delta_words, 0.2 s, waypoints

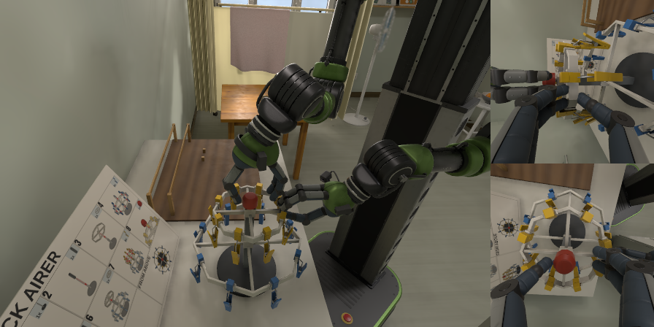R 32 400 439, 4 100 2, 97 -4 25, 60, tips 0 -39 145, 12 38 146, -12 37 146. L 104 441 438, -97 25 -6, 25 97 1, 9, tips 0 14 144, 12 -12 146, -12 -12 146. Base. Camera 662, 2 58 81, 100 -3 0

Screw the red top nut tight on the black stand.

R right 2 up 1 away 2 ccw 11 tipright 1 open 1t500500500i500501501m500500500 L right 1 tipaway 0 close 9t500481491i500517493m500516493 B500500500
